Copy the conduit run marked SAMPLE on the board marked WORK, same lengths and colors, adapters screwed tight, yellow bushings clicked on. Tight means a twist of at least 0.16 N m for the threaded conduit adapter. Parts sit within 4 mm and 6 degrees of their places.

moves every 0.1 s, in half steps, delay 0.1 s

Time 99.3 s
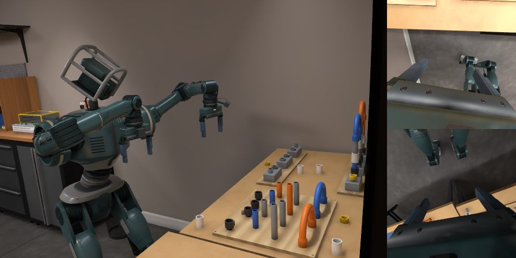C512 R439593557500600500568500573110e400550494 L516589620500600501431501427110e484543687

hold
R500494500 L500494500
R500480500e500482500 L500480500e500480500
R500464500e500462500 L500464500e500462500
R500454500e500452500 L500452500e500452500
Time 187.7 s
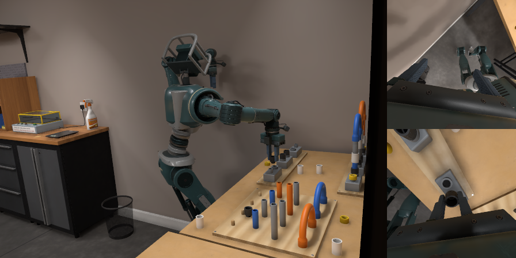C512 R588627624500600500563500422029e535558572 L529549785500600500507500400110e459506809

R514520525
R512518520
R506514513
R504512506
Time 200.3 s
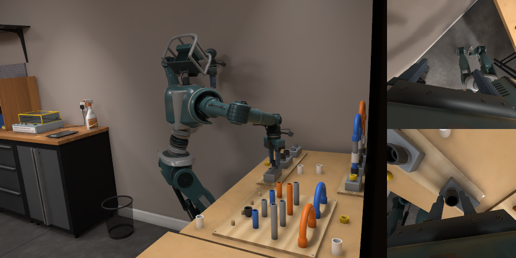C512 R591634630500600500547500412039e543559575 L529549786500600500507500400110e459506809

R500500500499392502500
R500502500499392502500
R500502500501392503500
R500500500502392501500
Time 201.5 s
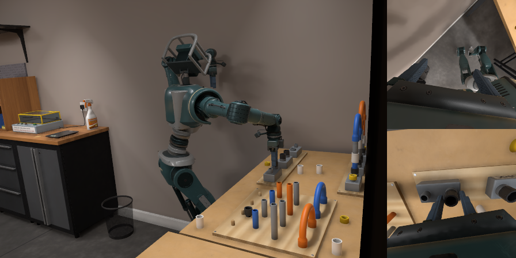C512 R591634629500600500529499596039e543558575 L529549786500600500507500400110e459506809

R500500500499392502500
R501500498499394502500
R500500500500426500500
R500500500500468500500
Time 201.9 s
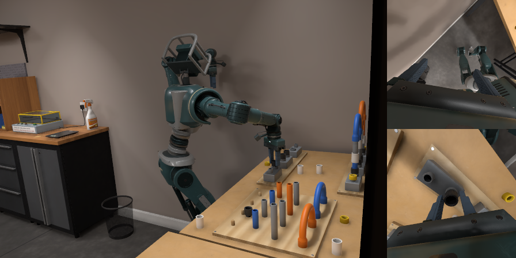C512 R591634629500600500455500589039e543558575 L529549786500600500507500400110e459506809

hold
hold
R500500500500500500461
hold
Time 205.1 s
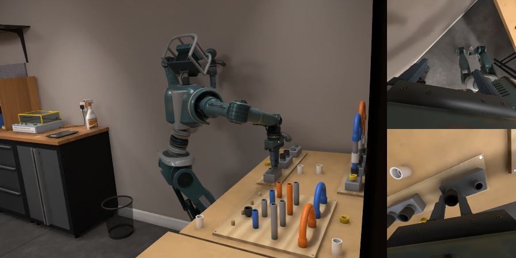C512 R591635629500600501427501432029e543558575 L529549785500600500507500400110e459506809

R500500500498610499500
R500500500498608499500
R500500500498604499500
R500500500498574499500
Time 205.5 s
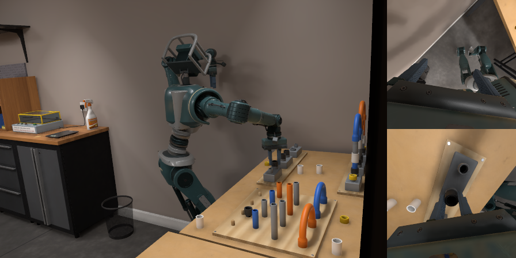C512 R591635629500600501400500504029e542558575 L529549785500600500507500400110e459506809

hold
hold
hold
R500500500498500499510
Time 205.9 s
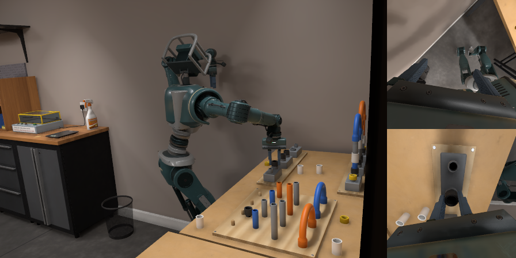C512 R591635629500600501404500527029e543558575 L529549785500600500507500400110e459506809

hold
hold
hold
R500500500500484500500
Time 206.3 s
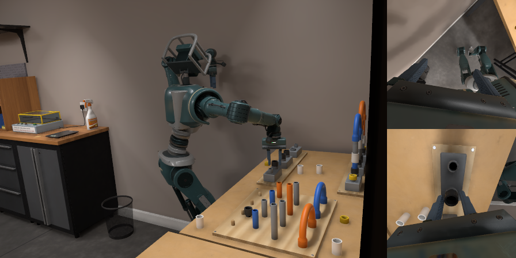C512 R591635629500600500404500527039e543558575 L529549786500600500507500400110e459506809

R500500500499444502500
R500500500499408502500
R500502500500394500500
R500502500500392500500
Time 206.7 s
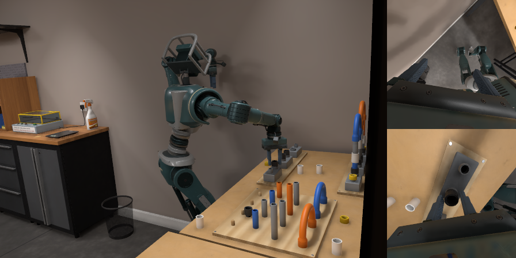C512 R591635629500600500402500481039e543558575 L529549786500600500507500400110e459506809

R500500500499392502500
R500500500499392502500
R500500500502392501500
R500500500502392501500
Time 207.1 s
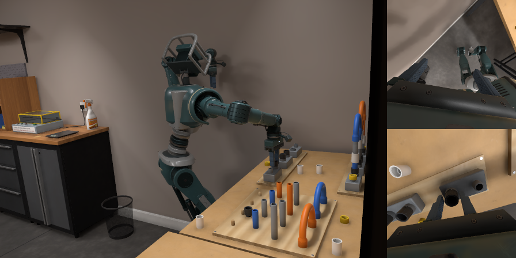C512 R591635629500600500444500417039e543559575 L529549786500600500507500400110e459506809

R500498500500392500500
R500500500500390500500
R500500500500390500500
R500500500500392500500
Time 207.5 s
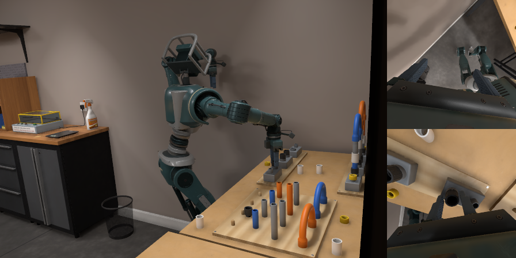C512 R591635630500600501519501402039e543558575 L529549786500600500507500400110e459506809

R500500500500392500500
R500500500499392502500
R500500500499392502500
R500500500500392500500
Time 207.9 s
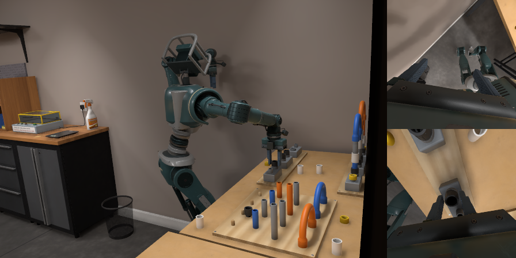C512 R591635629500600500583500444039e543558575 L529549786500600500507500400110e459506809

R500500500500392500500
R500500500500392500500
R500500500499392502500
R500500500499392502500
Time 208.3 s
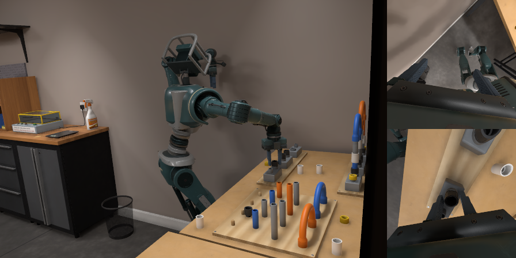C512 R591635630500600500598500519039e543558575 L529549786500600500507500400110e459506809

R500500500501390503500
R500500500502390501500
R500500500500392500500
R500500500500392500500
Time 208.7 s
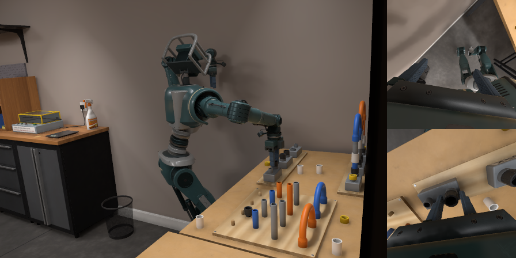C512 R591635629500600501555499583039e543558575 L529549785500600500507500400110e459506809

R500500500500392500500
R501500498500392500500
R500500500499392502500
R500500500499408502500
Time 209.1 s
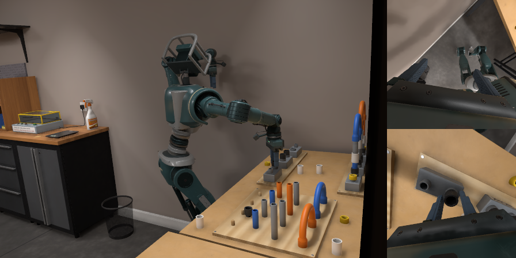C512 R591635629500600501480499598039e543557575 L529549785500600500507500400110e459506809

R500502500500448500500
hold
R500500500500498500500
hold
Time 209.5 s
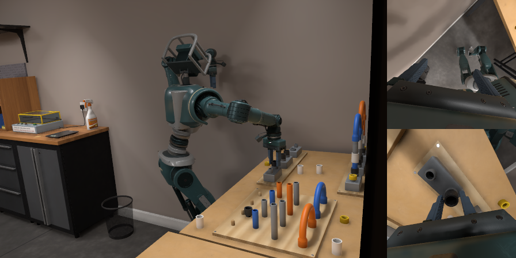C512 R591635629500600501449499586039e543558575 L529549785500600500507500400110e459506809

hold
R500500500500500500461
hold
hold
hold
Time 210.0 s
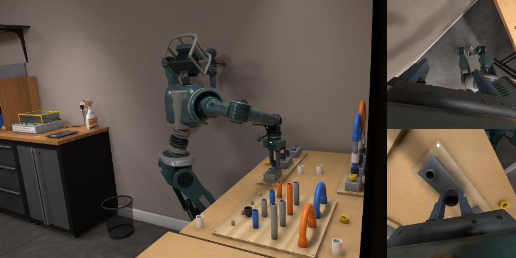C512 R591635629500600501449499586030e543558575 L529549785500600500507500400110e459506809

hold
hold
R500500500500516500500
R500500500500556500500
R500500500500592500500
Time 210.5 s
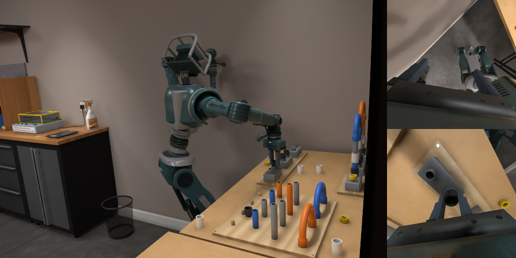C512 R591635629500600501453499588029e543558575 L529549785500600500507500400110e459506809

R499500502500606500500
R499500502500608500500
R499500502501608498500
R499500502501606498500
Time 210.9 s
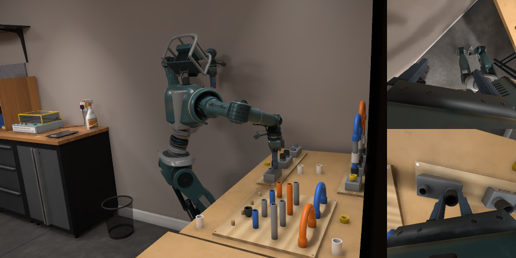C512 R591635629500600501522500598029e543558575 L529549785500600500507500400110e459506809

R499500502500606500500
R499500502500608500500
R499500502501608498500
R499500502500608500500
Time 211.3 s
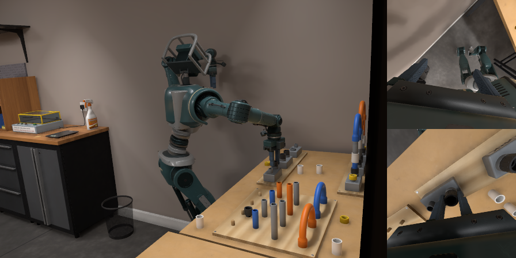C512 R591635629500600501584500554029e543558575 L529549785500600500507500400110e459506809

R499500502500608500500
R501500503499606497500
R501500503499606497500
R501500503501608498500
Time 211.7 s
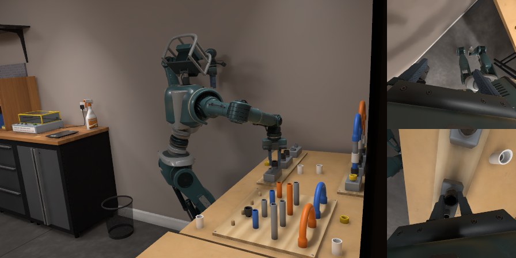C512 R591635629500600501598501479029e543558575 L529549785500600500507500400110e459506809

R501500503501608498500
R501500503499608497500
R501500503499608497500
R501500503499608497500
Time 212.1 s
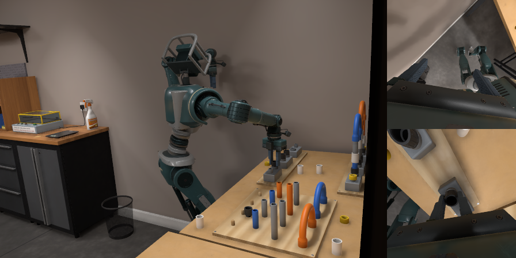C512 R590635629499600501555501417029e543558575 L529549785500600500507500400110e459506809

R502500501499606497500
R502500501499606497500
R502500501499608497500
R502500501498608499500
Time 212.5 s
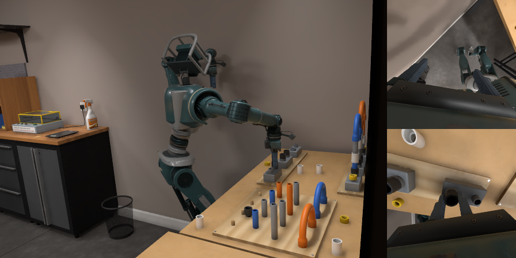C512 R590635629499600501481501402029e543557575 L529549785500600500507500400110e459506809

R502500501498608499500
R502500501498608499500
R502500501498608499500
R502500501498598499500
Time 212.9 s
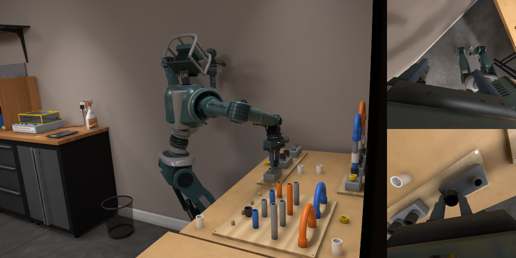C512 R591635629500600501417501444029e543557575 L529549785500600500507500400110e459506809

R500500500498576499500
R500500500500550500500
R500500500500526500500
hold
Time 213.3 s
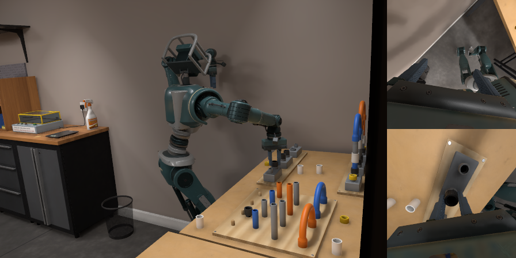C512 R591635629500600501400500496029e543558575 L529549785500600500507500400110e459506809

hold
R500500500500502500518
hold
hold
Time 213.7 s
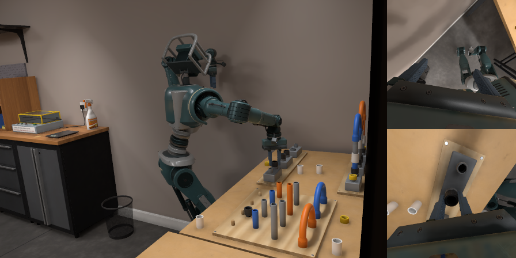C512 R591635629500600501400500500030e543558575 L529549785500600500507500400110e459506809

hold
R500498500
R500478500498500499500
R500454496
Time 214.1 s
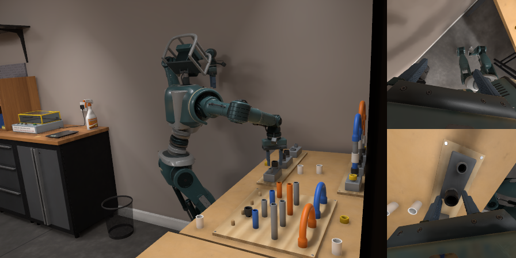C512 R591635629500600501400500501047e543558575 L529549785500600500507500400110e459506809

R486448471497490501500e469444492
R470458439499478502500e443406493
R458478415500470500500e425392499
R453492406500470500500
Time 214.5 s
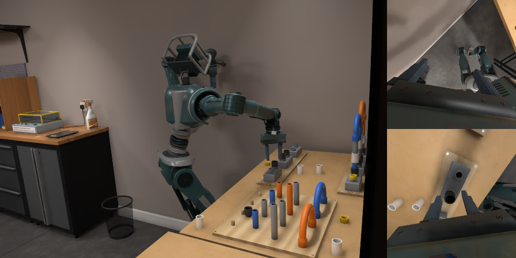C512 R588626623500600499400500493047e537546574 L529549786500600500507500400110e459506809

R451500406499470502500
R453504405499470502500
R453504405500468500500
R453504405500468500500
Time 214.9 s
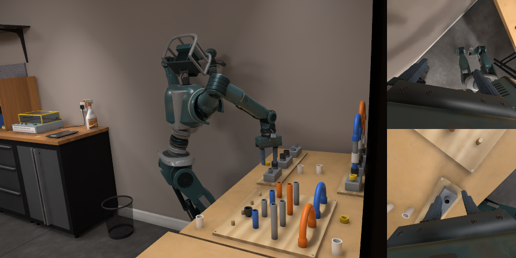C512 R578626604500600499404500471047e522529576 L529549786500600500507500400110e459506809

R452502404499470502500
R452504404499470502500
R451504406499468502500
R453504406499468502500e451506500
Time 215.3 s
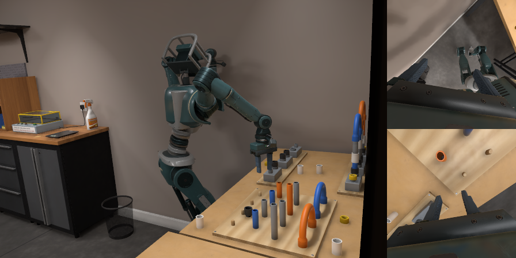C512 R568627583500600500413500451047e510523578 L529549786500600500507500400110e459506809

R453504406499468502500
R453504406499468502500
R452504404499470502500
R452504404500470500500
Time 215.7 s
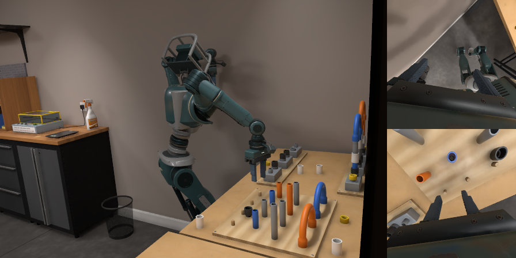C512 R558628564500600500426500432047e501525578 L529549785500600500507500400110e459506809

R453504406500468500500
R452506408499468502500e476536491
R456512414499470502500
R463520425499470502500
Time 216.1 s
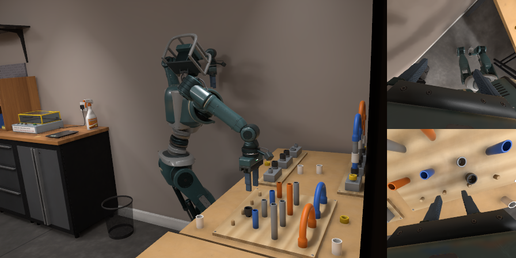C512 R548629544500600500443500418047e495531577 L529549786500600500507500400110e459506809

R475522449500474500500
R486522471500478500500
R494514487
R500508496497494501500
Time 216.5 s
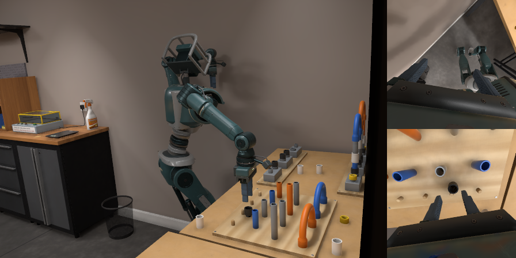C512 R543633532500600500459500409047e494538575 L529549785500600500507500400110e459506809

hold
R499500502500500500500
hold
R500500500
